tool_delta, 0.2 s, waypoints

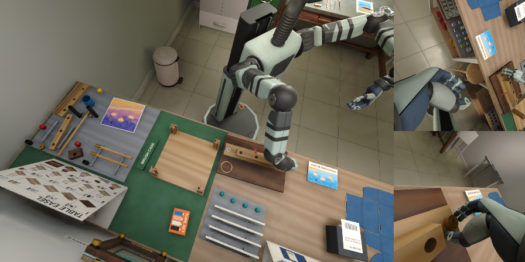R 467 919 234, 0 100 0, 99 0 14, 32, tips 12 17 104, 20 63 105, 5 62 105, -8 34 55. L 752 718 479, -93 28 -26, -34 -91 24, 20, tips 12 -23 105, 18 -55 105, 3 -55 105, -10 -56 102. Base. Camera 962, 3 91 42, 100 -3 0

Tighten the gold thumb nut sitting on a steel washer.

R504500500500500495501t500500500i500500500m500500500r500500500 L500500500500500500499t500500500i500500500m500501500r500500500 B500500500
